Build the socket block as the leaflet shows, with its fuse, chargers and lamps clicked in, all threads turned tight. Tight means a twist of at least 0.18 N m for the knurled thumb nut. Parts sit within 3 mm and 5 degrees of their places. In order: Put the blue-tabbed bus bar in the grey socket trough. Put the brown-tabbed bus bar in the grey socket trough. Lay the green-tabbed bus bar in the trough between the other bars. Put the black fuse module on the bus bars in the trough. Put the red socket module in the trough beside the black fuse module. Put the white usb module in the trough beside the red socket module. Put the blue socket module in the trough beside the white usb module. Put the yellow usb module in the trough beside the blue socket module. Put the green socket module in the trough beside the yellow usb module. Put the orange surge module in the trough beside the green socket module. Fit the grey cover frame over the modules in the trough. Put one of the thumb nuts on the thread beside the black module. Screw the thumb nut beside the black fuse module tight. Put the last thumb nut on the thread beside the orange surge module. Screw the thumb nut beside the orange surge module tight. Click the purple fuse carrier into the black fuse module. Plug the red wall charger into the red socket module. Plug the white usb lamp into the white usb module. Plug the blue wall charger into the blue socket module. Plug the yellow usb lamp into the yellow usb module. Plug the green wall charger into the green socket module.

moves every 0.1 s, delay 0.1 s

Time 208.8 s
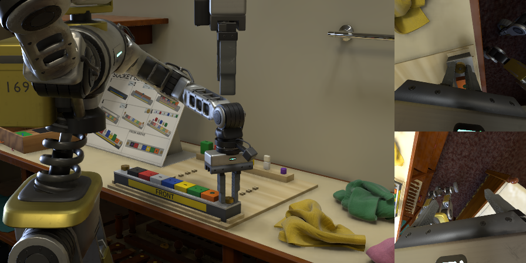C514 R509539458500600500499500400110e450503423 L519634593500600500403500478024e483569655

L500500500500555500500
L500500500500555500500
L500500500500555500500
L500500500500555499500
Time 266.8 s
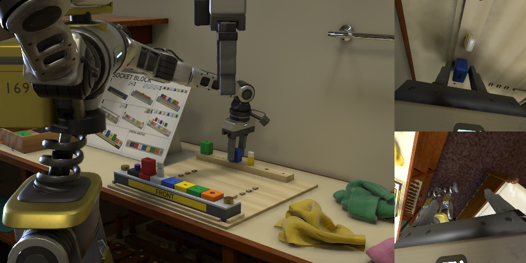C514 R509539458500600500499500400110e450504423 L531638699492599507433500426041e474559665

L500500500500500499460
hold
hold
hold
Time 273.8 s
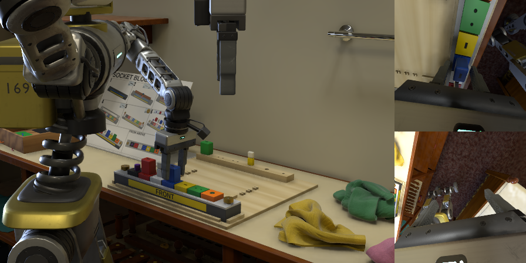C514 R509539458500600500499500400110e450504423 L483628627492599507431499427048e448539675

L520465521500500499500
L530475531499500498478
L534485537
L535492538499500499500
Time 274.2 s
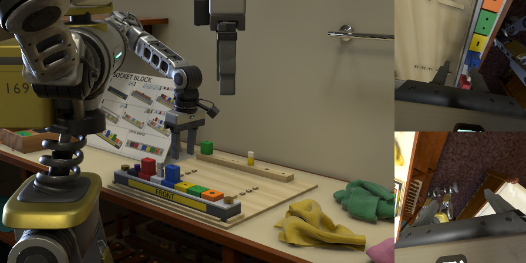C514 R509539458500600500499500400110e450504423 L494615638494600506431500427028e444532675

L535498537499500499500
L536502537499500498500
L536506538499500498500
L535509538499500498500
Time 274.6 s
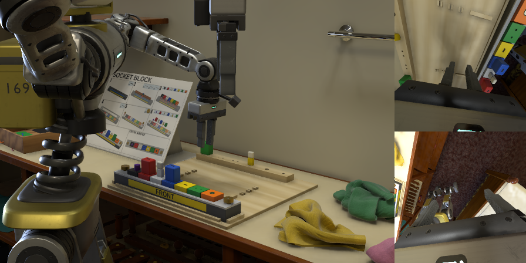C514 R509539458500600500499500400110e450504423 L507614652495600504431500427026e447535675

L535512538
L536514538499500498500
L536514537e527520494
L535514537500500498500
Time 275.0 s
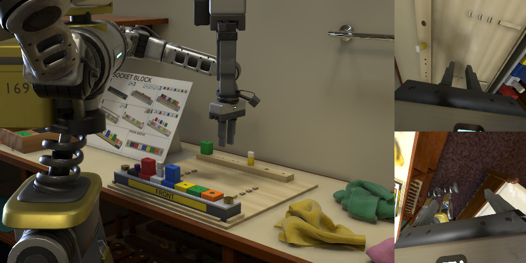C514 R509539458500600500499500400110e450504423 L525620670497600501432499427026e459547673

L535513537500500498500
L532514535
L524511526500500499500
L515508515
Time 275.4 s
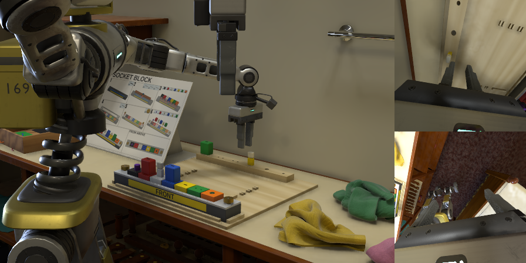C514 R509538458500600500499500400110e450504423 L539625685499600500432499427026e473555667

L507505507501500499500
L502502502
hold
hold
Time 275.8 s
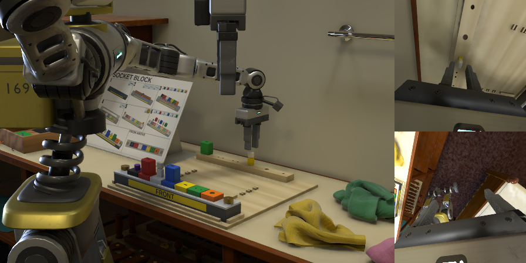C514 R509539458500600500499500400110e450504423 L542627688500600500432499427026e476556665

L500509501
L500518501
L500524500
L500525500
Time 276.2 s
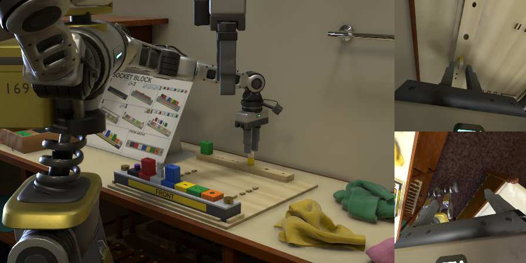C514 R509539458500600500499500400110e450504423 L542631688500600500432500427026e476558665

L500519500
L501510500
L500504500
hold
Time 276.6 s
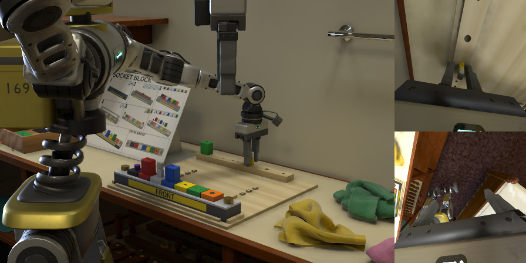C514 R509539458500600500499500400110e450504423 L542638688500600500432500427026e479561662

hold
L500499500500500500474
hold
hold
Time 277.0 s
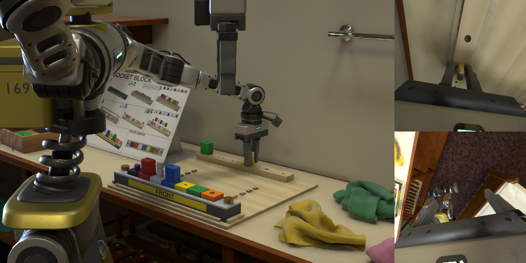C514 R509539458500600500499500400110e450504423 L542639688500600500432500427010e479561662

hold
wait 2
L500497500
L500494500
L500490500
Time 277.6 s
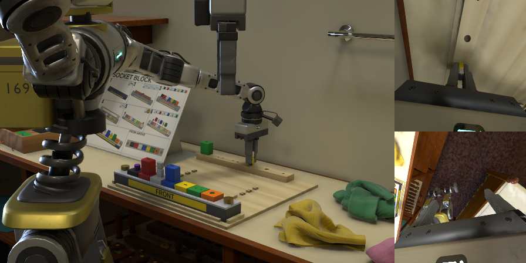C514 R509539458500600500499500400110e450504423 L542637688500600500432500427010e478561662

L500489499
L496488495
L491487488500500501500
L483488476499500502500
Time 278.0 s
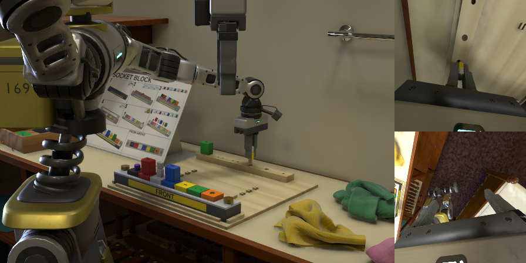C514 R509539458500600500499500400110e450504423 L540632686499600500432500427010e474558666

L476489465498500503500
L471490459498500503500
L470491457498500504500
L470492457498500504500
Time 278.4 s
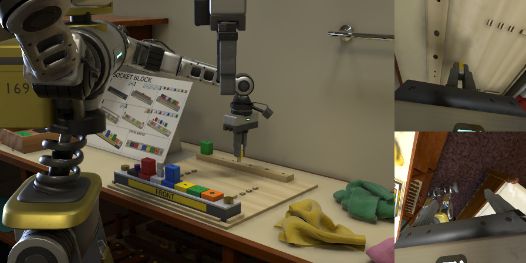C514 R509539458500600500499500400110e450504423 L530628672496600499432496427010e465553670

L470493457498500504500
L470494457498500504500
L470495457498500504500
L470495457497500504500
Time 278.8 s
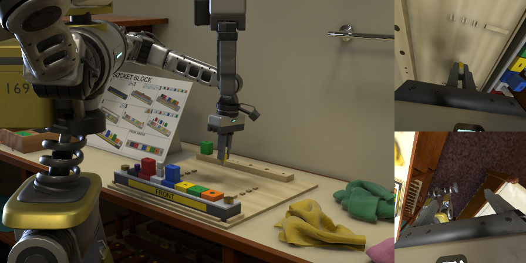C514 R509539458500600500499500400110e450504423 L515625651490599497432491427010e456546674

L470496457497499504500
L470497457498499504500
L471498457498500504500
L471500458498500504500
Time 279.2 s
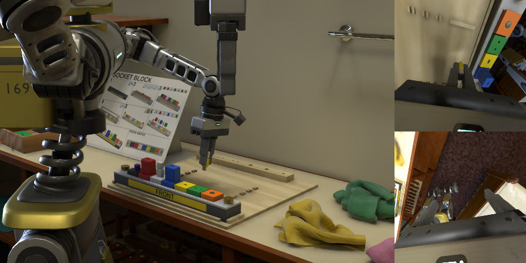C514 R509539458500600500499500400110e450504423 L502623632484599494433485427010e454545674

L473501461498500503500
L480502472499500502500
L488503483499500502500
L495503492
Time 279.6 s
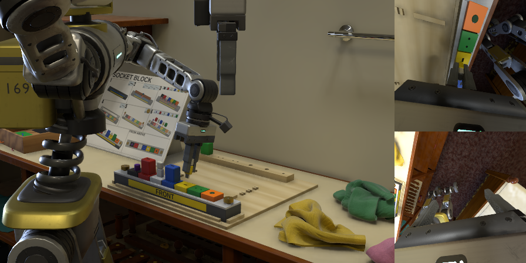C514 R509539458500600500499500400110e450504423 L493624620481598493434482427010e455547673

hold
hold
hold
L500503500
L499507500
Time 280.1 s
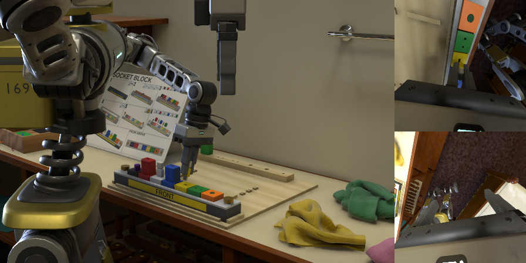C514 R509539458500600500499500400110e450504423 L492625619480598492434481427010e456549673

L499509499
L500508500
L501505501
L503502501
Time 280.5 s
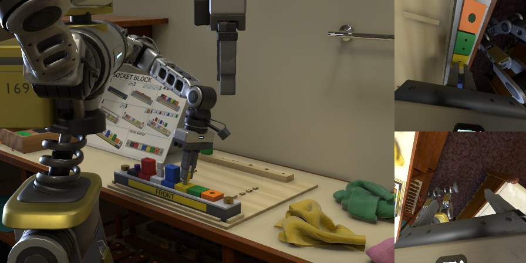C514 R509538458500600500499500400110e450504423 L492628619480598492434481428010e456550673

L504502501501500499500
L504503501502500498500
L502502499503500495500
L502501499504500490500
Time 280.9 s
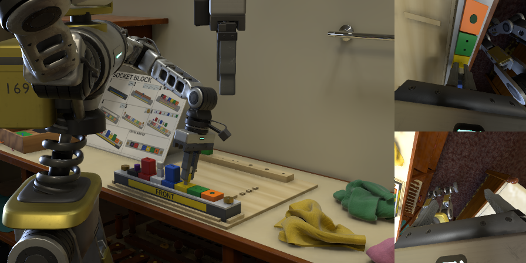C514 R509539458500600500499500400110e450504423 L492628619481598494434483427010e457551673

L500501499505500487500
L498501499505500486500
L498500499503500491500
hold
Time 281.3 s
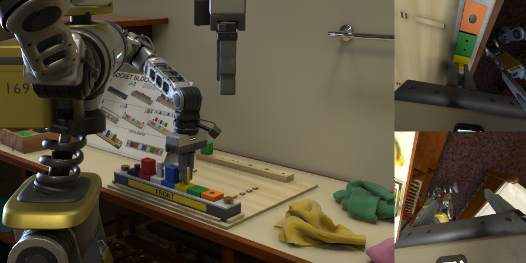C514 R509539458500600500499500400110e450504423 L492629619500600501432501427010e453548674

hold
hold
L500503500
L500505500
L500507500
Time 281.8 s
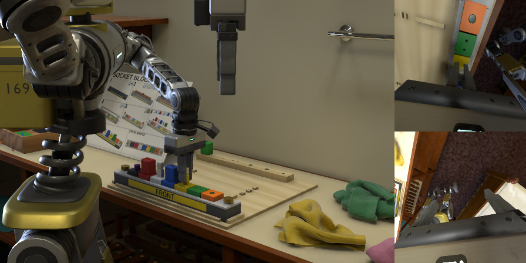C514 R509539458500600500499500400110e450504423 L492629619500600501432501427010e454548674

L500508500
L500509500
L500511500
L500511500499500500500
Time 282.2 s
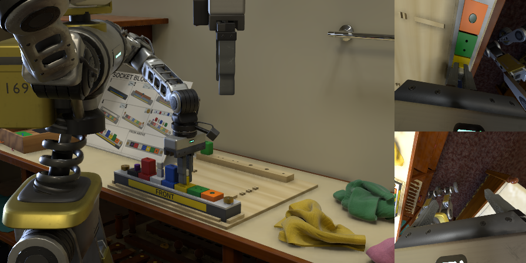C514 R509539458500600500499500400110e450504423 L492630619500600502432501427010e454549673

L500509500
L500505500
L500500500
L500499500
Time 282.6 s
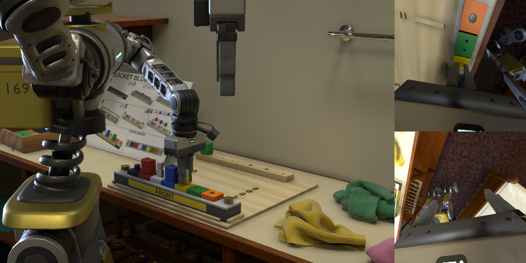C514 R509539458500600500499500400110e450504423 L492630619500600501432501427010e454549673

hold
hold
hold
L500499499500500500528
hold
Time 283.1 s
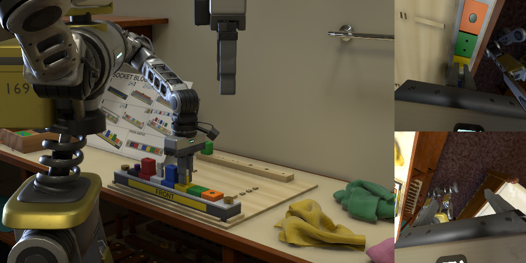C514 R509538458500600500499500400110e450504423 L492630619500600501432501427010e453548674

hold
hold
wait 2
L501479505500496500500
L502459512500490500503
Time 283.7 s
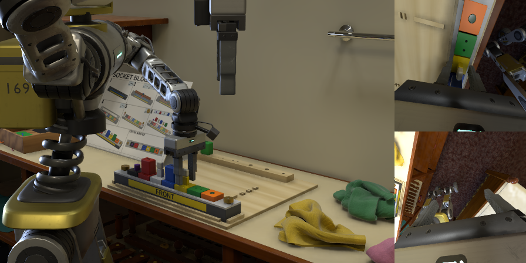C514 R509539458500600500499500400110e450504423 L492627619500600501434501425038e453546674

L503458522500481499500
L505467530499473499500
L506475535499468499500e473468498
L506482536500467499500
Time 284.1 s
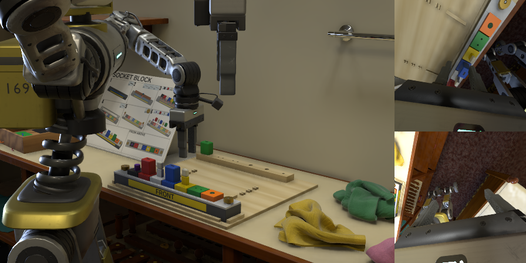C514 R509539458500600500499500400110e450504423 L493613629501600500459501409041e445533675

L506488537500467499500
L506493537500467499500
L506497537500467499500
L506501537500467499500
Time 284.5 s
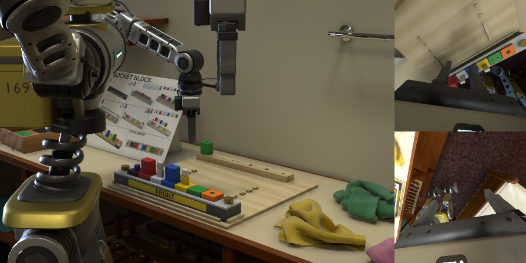C514 R509539458500600500499500400110e450504423 L496608645503600501509501400041e436524673

L506503538500468499500
L506505537501468499500
L506507537501467499500
L505509537501467499500
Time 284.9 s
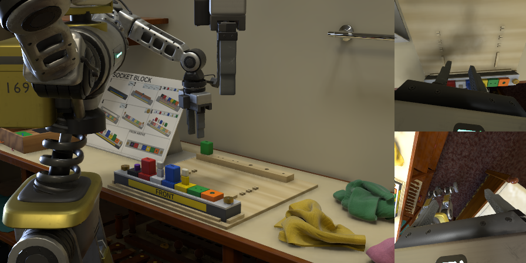C514 R509539458500600500499500400110e450504423 L499609661503600503555500417041e434522673

L505510537501467499500
L505511537501468499500
L505512537502468499500
L505512537502467499500
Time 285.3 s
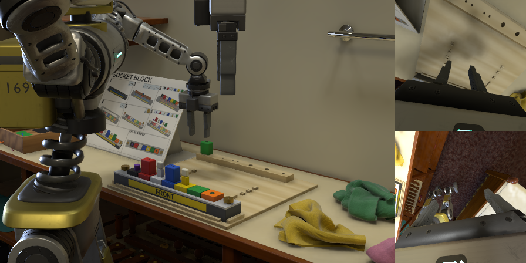C514 R509539458500600500499500400110e450504423 L502615680502600506591500459041e437525674

L506512537501467499500
L506512537501467500500
L505512537502467500500
L505512537502468500500
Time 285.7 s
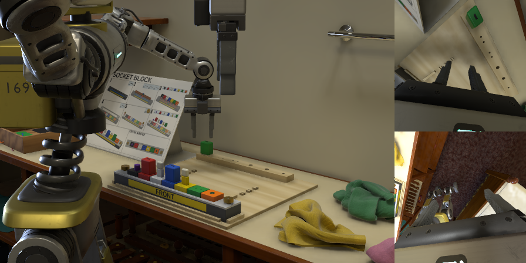C514 R509539458500600500499500400110e450504423 L504619694499600507600500503041e442530675

L505511537502468500500
L505510536501467500500
L505509536501468500500
L504508534502471501500
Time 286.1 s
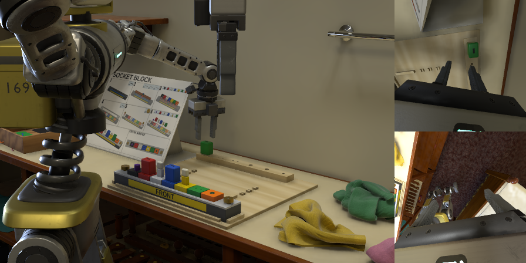C514 R509539458500600500499500400110e450504423 L507624710495600508586500550041e450539675

L503507525502478501500
L502505515501486500500
L501502507
hold
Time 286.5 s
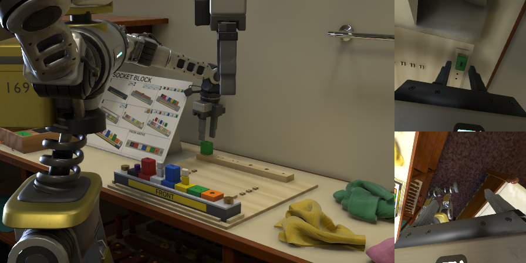C514 R509539458500600500499500400110e450504423 L508627719492599507568500573041e459548673

L500500500501500500500
hold
hold
L499507501500499500500
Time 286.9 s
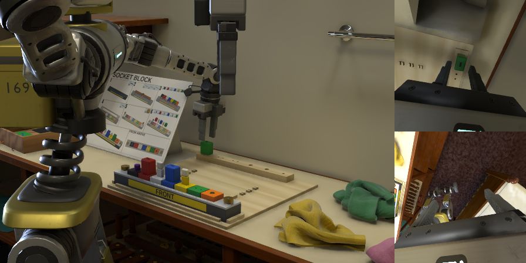C514 R509539458500600500499500400110e450504423 L508627719492599508568500573041e459548673

L499515502500497500500
L500521501
L500522500
L500517500
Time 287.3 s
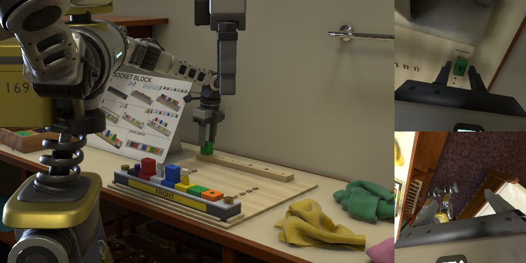C514 R509539458500600500499500400110e450504423 L508634720492599507566500575041e461552671

L500509500
L500504500
hold
hold
